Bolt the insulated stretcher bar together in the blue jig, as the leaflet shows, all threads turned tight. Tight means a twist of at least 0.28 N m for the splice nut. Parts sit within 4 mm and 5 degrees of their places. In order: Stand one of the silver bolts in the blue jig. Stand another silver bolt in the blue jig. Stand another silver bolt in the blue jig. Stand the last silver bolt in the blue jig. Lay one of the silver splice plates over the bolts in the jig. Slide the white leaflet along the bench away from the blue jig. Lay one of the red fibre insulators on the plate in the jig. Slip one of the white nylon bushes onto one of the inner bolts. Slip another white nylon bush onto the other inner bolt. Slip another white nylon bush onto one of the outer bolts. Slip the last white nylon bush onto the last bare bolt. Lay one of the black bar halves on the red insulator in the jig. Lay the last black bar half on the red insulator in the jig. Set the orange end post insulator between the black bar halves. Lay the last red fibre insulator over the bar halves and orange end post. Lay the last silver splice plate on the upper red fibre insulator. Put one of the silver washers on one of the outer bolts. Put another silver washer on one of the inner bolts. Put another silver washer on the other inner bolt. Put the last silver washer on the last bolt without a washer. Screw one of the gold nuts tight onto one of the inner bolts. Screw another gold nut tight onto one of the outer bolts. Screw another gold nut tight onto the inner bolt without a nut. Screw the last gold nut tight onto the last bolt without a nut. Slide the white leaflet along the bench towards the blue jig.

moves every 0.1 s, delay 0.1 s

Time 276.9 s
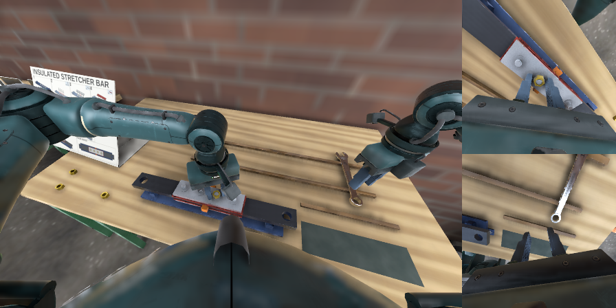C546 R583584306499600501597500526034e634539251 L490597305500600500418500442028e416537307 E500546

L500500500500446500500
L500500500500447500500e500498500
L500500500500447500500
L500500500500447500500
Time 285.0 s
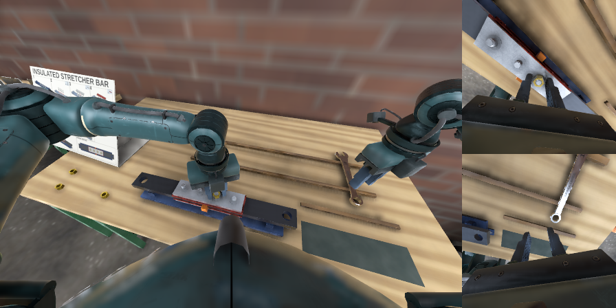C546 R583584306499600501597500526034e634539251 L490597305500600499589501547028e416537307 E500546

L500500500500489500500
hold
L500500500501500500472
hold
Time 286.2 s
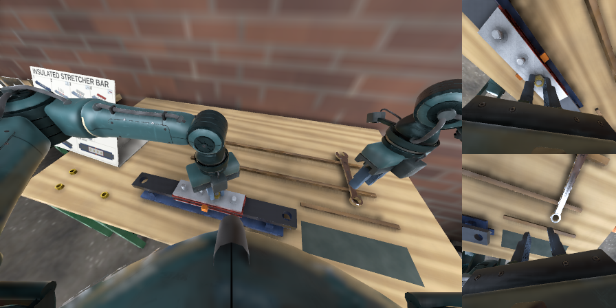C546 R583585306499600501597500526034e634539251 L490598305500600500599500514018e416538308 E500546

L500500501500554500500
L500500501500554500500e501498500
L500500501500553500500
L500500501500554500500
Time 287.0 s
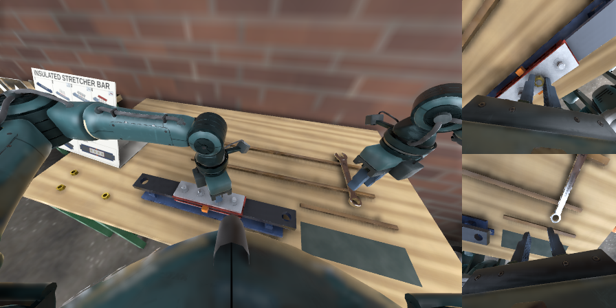C546 R583585306499600501597500526034e634540251 L490599305501600499520499402018e416538307 E500546

L500500501501554501500
L500500501500554500500
L500500501500554500500
L500500501501553500500
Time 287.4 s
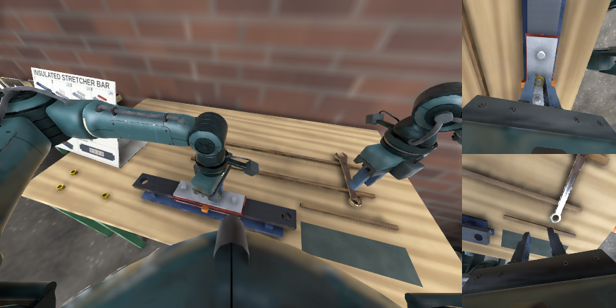C546 R583585306499600501597500526034e634539251 L490599305500600499443499418018e416538308 E500546

L500500501501553500500
L500500501501553500500e501496500
L500500502501554500500
L500500502501554500500
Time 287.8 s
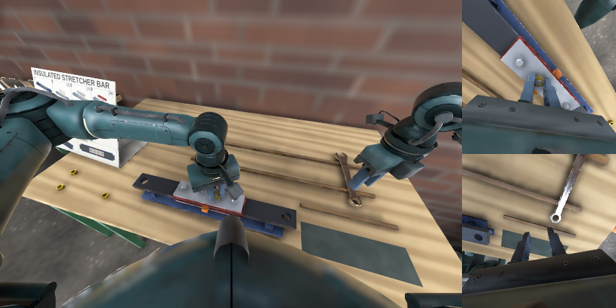C546 R583585306499600501597500526034e634539251 L490598305500600499401500484018e416537308 E500546

L500500502500553500500
L500500502501553500500
L500500501501554499500
L500500501500554500500e500497500
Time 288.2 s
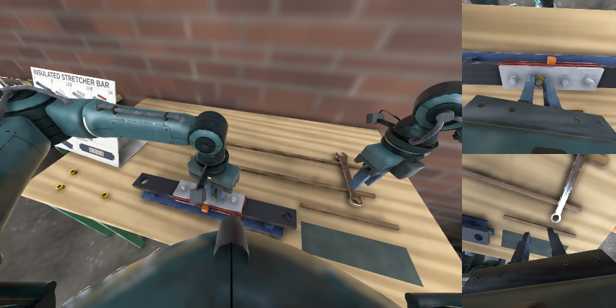C546 R583585306499600501597500526034e634539251 L490598305500600499426500568018e416538308 E500546

L501500501500554500500
L501500501501550500510
L500500501501531499500
L500500501500511500500
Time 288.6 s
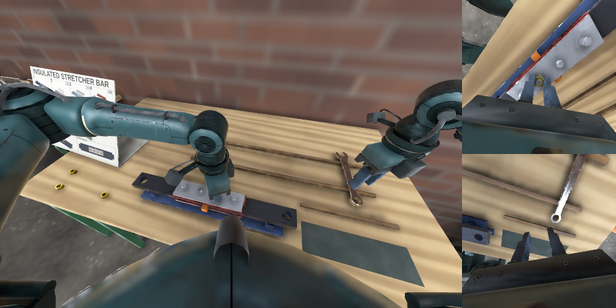C546 R583584306499600501597500526034e634539251 L490598305500600500482500598025e416537308 E500546

L500500500
L500500499500496500500
L500500500500477500500
L500500500500457500500e499498500
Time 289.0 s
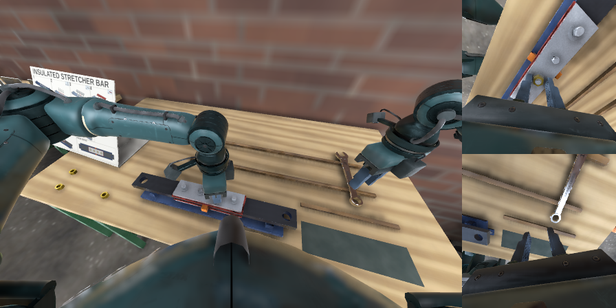C546 R583584306499600501597500526034e634539251 L490598305500600500479500598028e416537308 E500546

L500500500500449500500
L500500500500447500500
L500500500500447500500
L500500500500446500500e501499500
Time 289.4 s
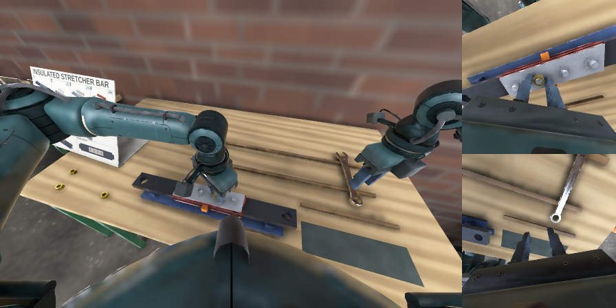C546 R583584306499600501597500526034e634539251 L490598305500600499412500548028e416537307 E500546

L500500500501446500500
L500500500501447500500
L500500500500446500500
L500500500500446500500e500499500
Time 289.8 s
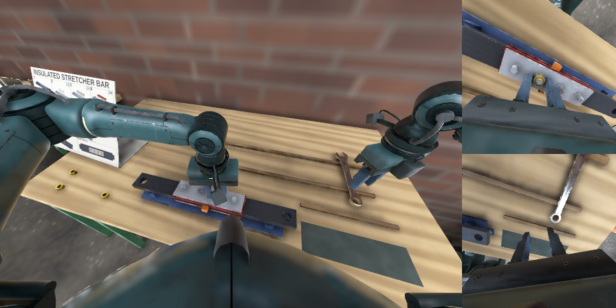C546 R583585306499600501597500526034e634539251 L490598305500600500402500479028e416538307 E500546

L500500500500447500500
L500500500500446500500
L500500500500446500500
L500500500500447500500e500498500
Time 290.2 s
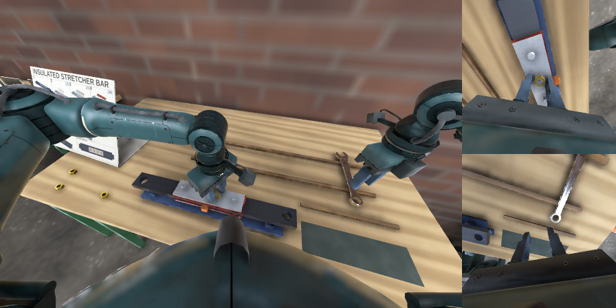C546 R583584306499600501597500526034e634539251 L490598305500600500456500410028e416538307 E500546

L500500500500446500500
L500500500500446500500
L500500500500446500500
L500500500500446500500e500499500
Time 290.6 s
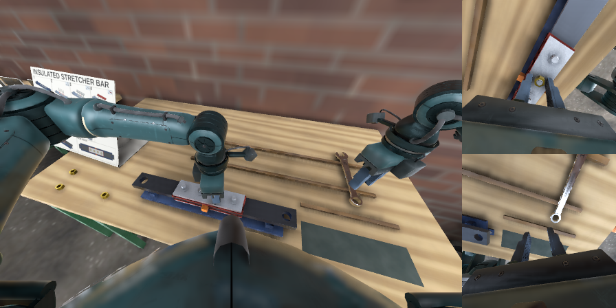C546 R583584306499600501597500526034e634539251 L490598305500600499525500403028e416538307 E500546

L500500500500447500500
L500500500500447500500
L500500500500447500500
L500500500500446500500e501498500
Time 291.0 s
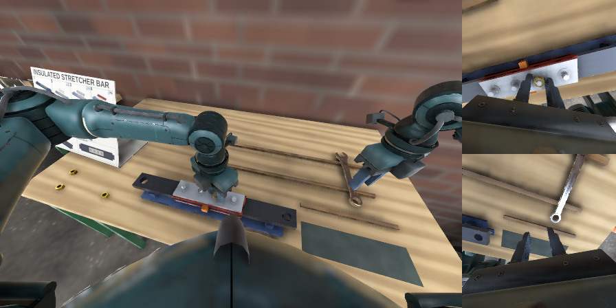C546 R583585306499600501597500526034e634539251 L490598305500600499587500450028e416538307 E500546

L500500500500446500500
L500500500501447500500
L500500500501447500500
L500500500500450500500e501499500
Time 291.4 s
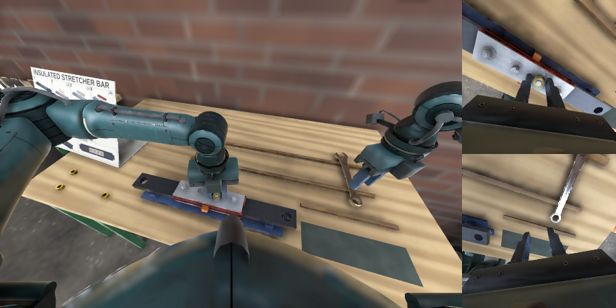C546 R583585306499600501597500526034e634539251 L490598305500600500596500528028e416538307 E500546

L500500500500468500500
hold
hold
L500500500500500500472
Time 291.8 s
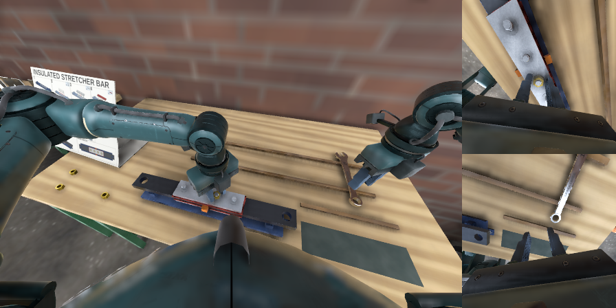C546 R583585306499600501597500526034e634539251 L490598305499600500578500562028e416538308 E500546

hold
hold
hold
L501500500
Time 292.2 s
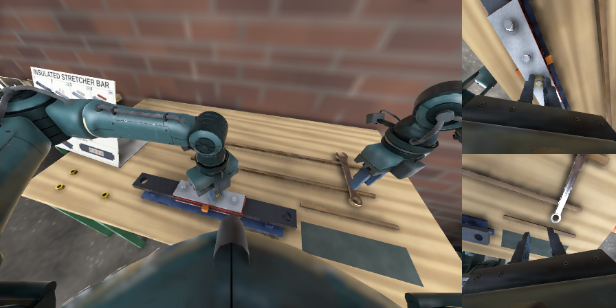C546 R583585306499600501597500526034e634539251 L490598305499600500578501562018e416538308 E500546

hold
hold
L501500500500522499500
L501500500500543499500
L501500500500551500500
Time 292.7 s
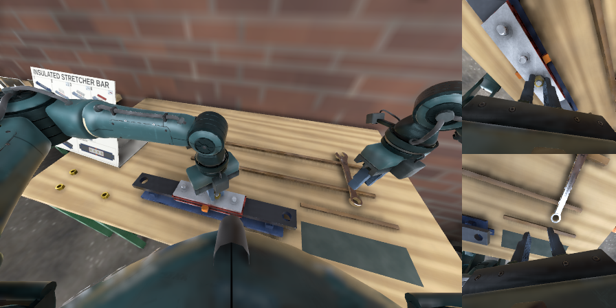C546 R583585306499600501597500526034e634539251 L490598305500600500593500536018e416538307 E500546

L501500500500552500500
L500500500499551500500
L500500500499551500500e501498500
L500500500500551500500
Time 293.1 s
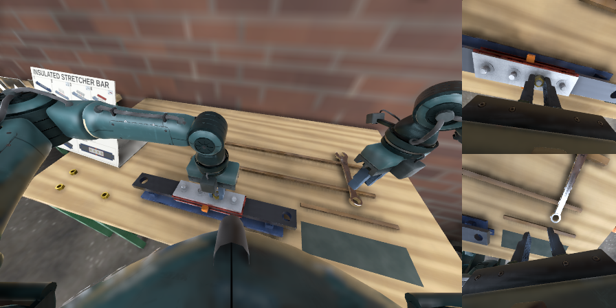C546 R583585306499600501597500526034e634540251 L490599305500600500588500452018e416538307 E500546

L500500500500552500500
L500500500500552500500
L499500500500552501500
L499500500500551501500e500497500
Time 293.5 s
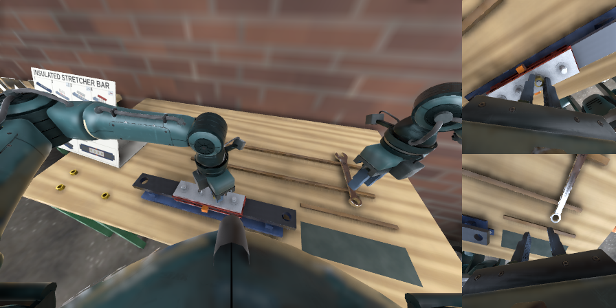C546 R583585306499600501597500526034e634539251 L490599305500600500537499407018e416539307 E500546

L499500501500551501500
L499500501500551500500
L499500501501552500500e501498500
L499500501501551500500
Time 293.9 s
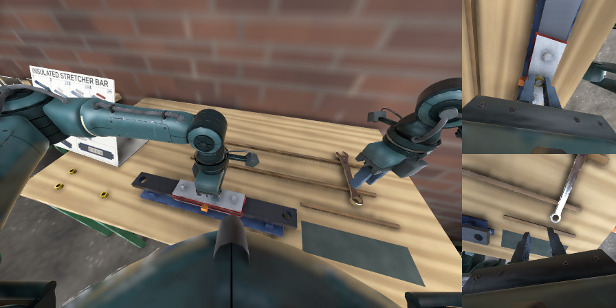C546 R583584306499600501597501526034e634540251 L490598305501600499453500412018e416538307 E500546

L499500502501551501500
L499500502501551500500
L500500502500552500500
L500500502500552500500e500496500
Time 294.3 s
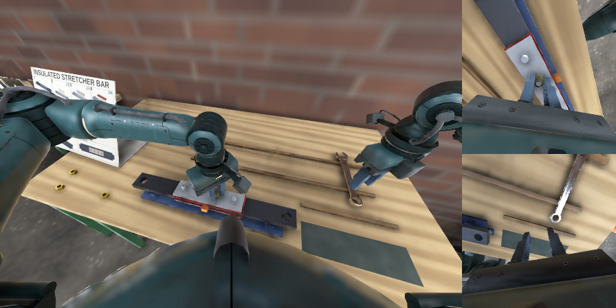C546 R583585306499600501597500526034e634539251 L490598305500600499409500460018e416538308 E500546

L500500502501552500500
L500500502501552500500
L500501502501551500500
L501501502501552500500
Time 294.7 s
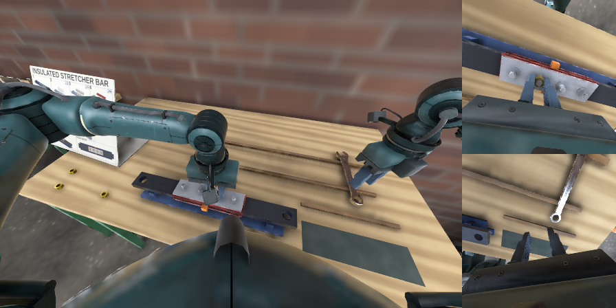C546 R583583306499600501597500526034e634539251 L490597305500600499410500543018e416536308 E500546

L501501502500553500500e500499501
Re500497500 L501501502500553500500
L501501502500550499500e501498500
L501501502500532499500
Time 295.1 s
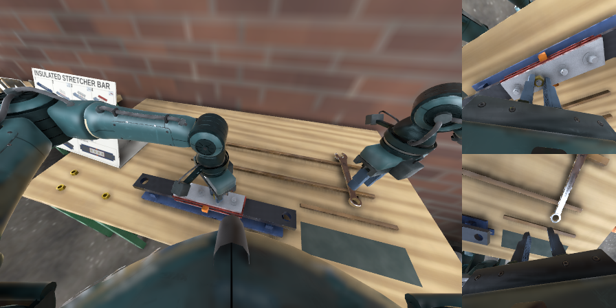C546 R583585306499600501597500526034e634540251 L490599305500600499458501591019e416538308 E500546

hold
L500501501501505500500
hold
hold
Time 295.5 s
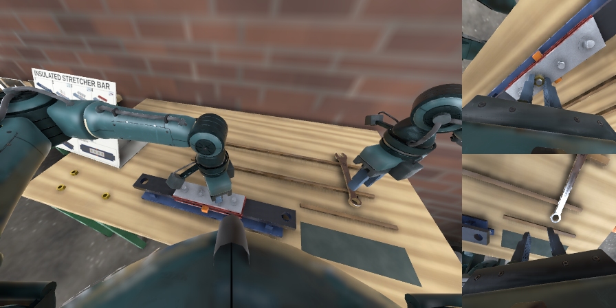C546 R583586306499600501597500526034e634539251 L490599305500600499462501593019e416538308 E500546

L500501501501502500513
hold
hold
L500500500500501500500
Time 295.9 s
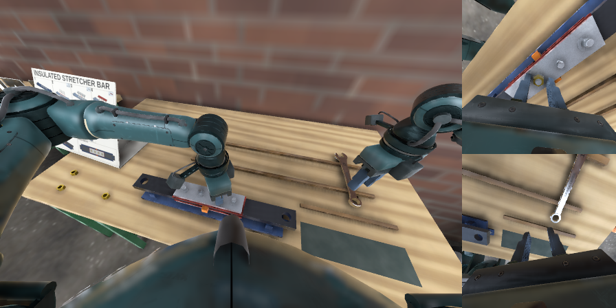C546 R583586306499600501597500526034e634539251 L490600305500600500464500593032e416538307 E500546

L499493500500500500506
L498480500
L491472501500496500500
L481471502500490500500
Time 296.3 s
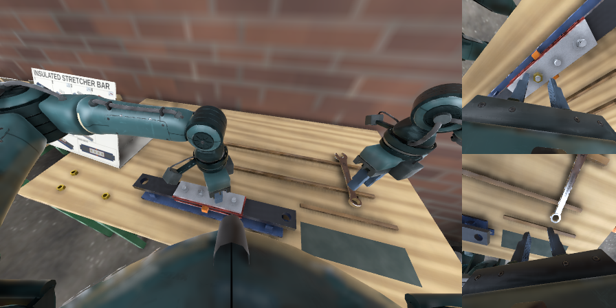C546 R583586306499600501597501526034e634539251 L487591306500600500460500592038e414534307 E500546

L472478503500485500500
L467492504500483500500
L465501504499482500500
L464504504499481500500e468501478
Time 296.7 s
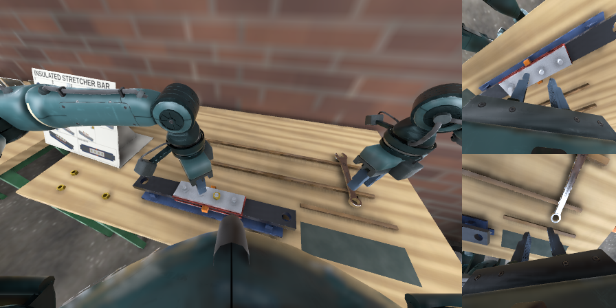C546 R583586306499600501597501526034e634539251 L475587307501600500441501580038e401532299 E500546

L464505504500481500500
L465504504500482501500
L464504505500482501500
L465505505500482500500
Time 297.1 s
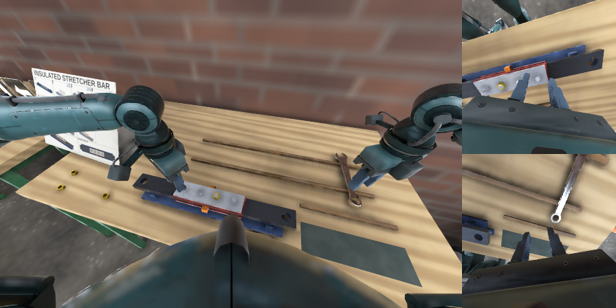C546 R583586306499600501597501526034e634539250 L457589309500600500418501558038e387534288 E500546

L465505504500482500500
L465504504500481501500
L464504505500481501500
L465504505500482500500
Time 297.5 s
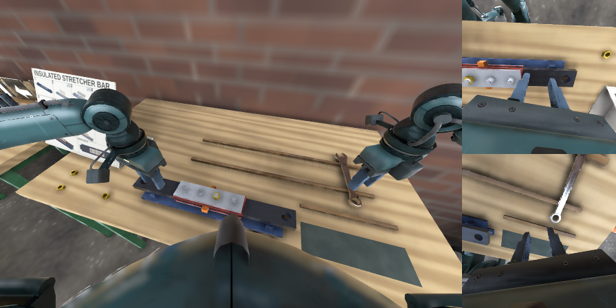C546 R583586306499600501597501526034e634539251 L444591310500600499407500536038e378536276 E500546

L465504504500482500500
L465504504500482500500
L465504504500482500500
L465504505500482501500
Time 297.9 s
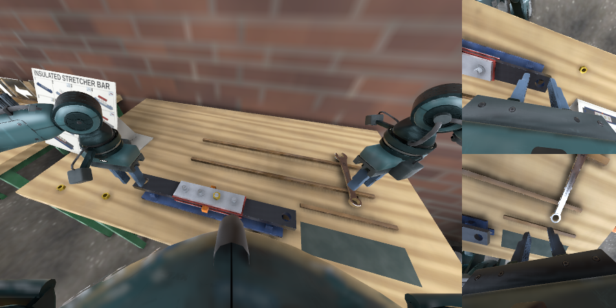C546 R583586306499600501597501526034e634539251 L426593312501600499400501506038e371538263 E500546

L465504505500482501500
L465504504500481500500
L464504504500481500500
L465504504500482500500
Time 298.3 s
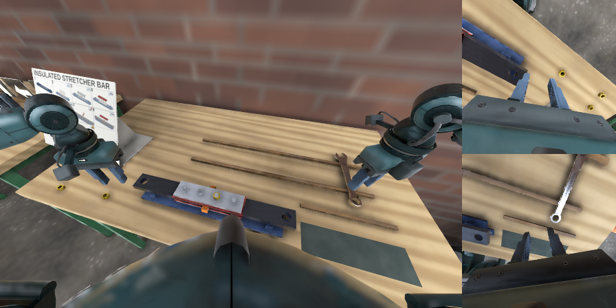C546 R583586306499600501597500526034e634539251 L412595313501600499402501480038e368539253 E500546

L465504505500482500500
L465504505500482501500
L465504504500482501500
L465504504500482500500
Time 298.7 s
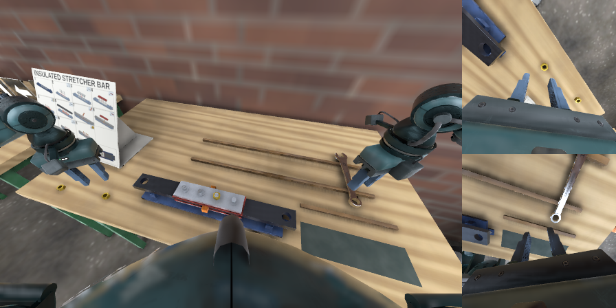C546 R583586306499600501597500526034e634539251 L395597315501600499413500451038e367539247 E500546

L465504504500482500500
L465504505500481501500
L465504505501481501500
L465504505501482500500
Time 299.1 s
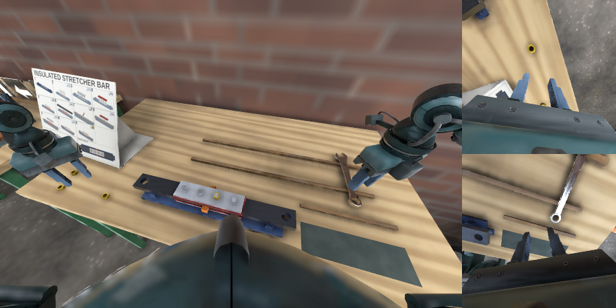C546 R583586306499600501597500526034e634539251 L381598317501600500427500431038e367539244 E500546

L464504504500482500500
L464505504500482500500
L465505504500482501500
L466506505500482501500
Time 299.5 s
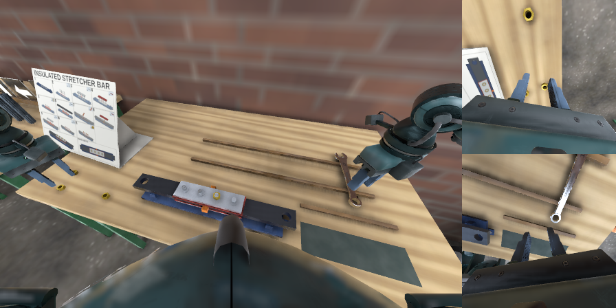C546 R583586306499600501597500526034e634539251 L366600318501600500449500414038e367539244 E500546

L470509504500484500500
L478514503500489500500
L488513502500494501500
L496507500
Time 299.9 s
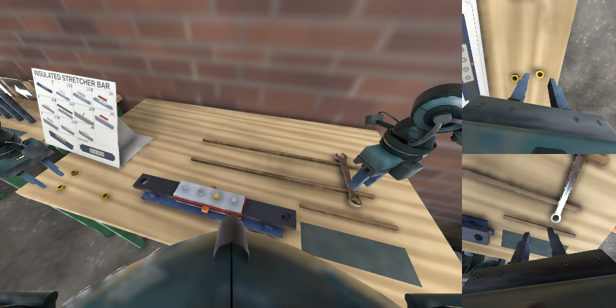C546 R583586306499600501597500526034e634539251 L356605319500600500465500406038e367540246 E500546

L499501500500499500500
hold
hold
hold
L500510499
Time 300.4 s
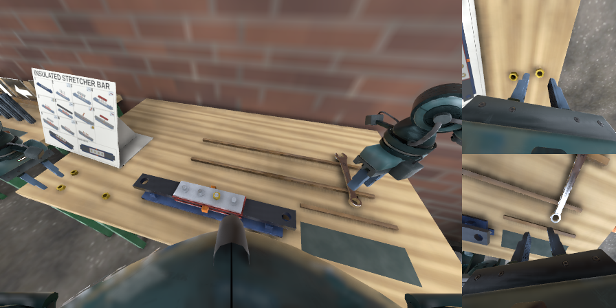C546 R583586306499600501597500526034e634539251 L355605319500600500466500406038e367540247 E500546

L500519498501499500500
L500521498
L500518499
L500511500
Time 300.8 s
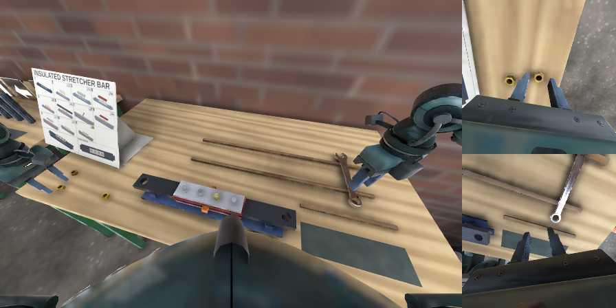C546 R583586306499600501597500526034e634539251 L355612319500600501467501406038e367541247 E500546

hold
hold
L500500500500500501462
hold
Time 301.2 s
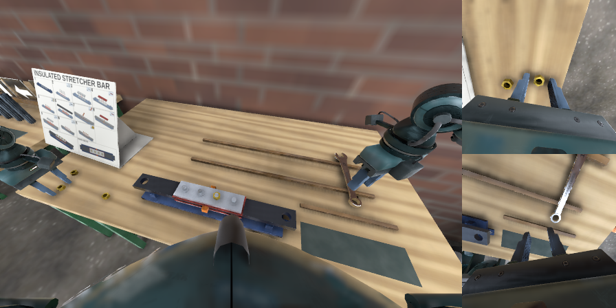C546 R583586306499600501597500526034e634539251 L355614319500600501466501406038e367541247 E500546

hold
hold
hold
hold
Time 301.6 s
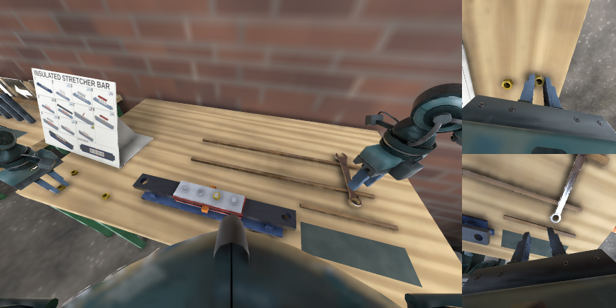C546 R583586306499600501597500526034e634539251 L355614319499600501466500406018e367541247 E500546

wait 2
L500487500
L501473500500499500500
L505464499500497500500
L512463498500495499500
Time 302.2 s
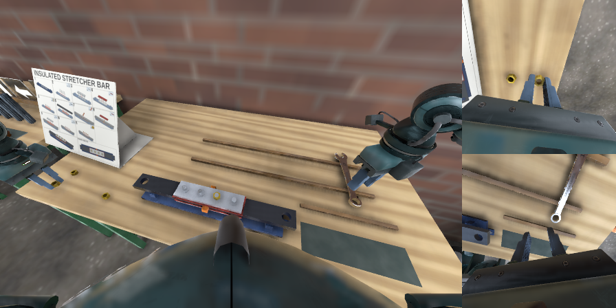C546 R583586306499600501597500526034e634539251 L357602319500600501469501405018e367540245 E500546

L523468498500491499500
L535477497499486500500
L542487496499483500500
L545495496500481500500
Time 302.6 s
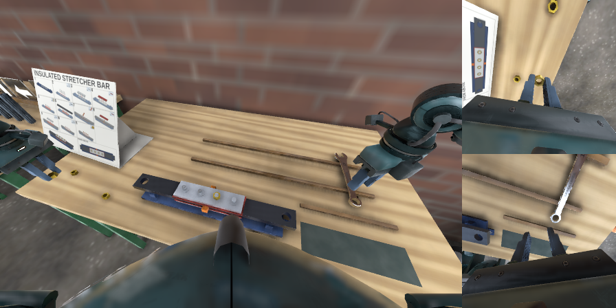C546 R583586306499600501597500526034e634539251 L372594317500600500490500400018e366539243 E500546

L545499496500481500500
L546500496500481499500
L546500495500481499500
L546500495500481499500
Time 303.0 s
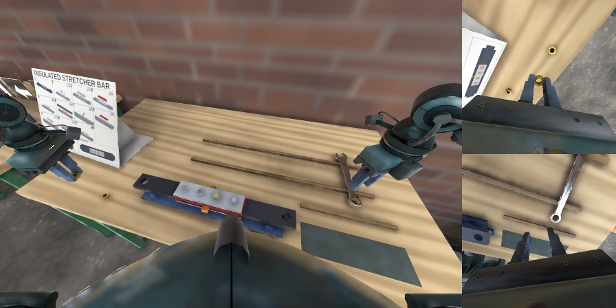C546 R583586306499600501597500526034e634539251 L390594316500600501515501401018e367539245 E500546

L545499496500480500500
L545499496500480500500
L545499496500481499500e504499522
L546499496500481499500e505497525
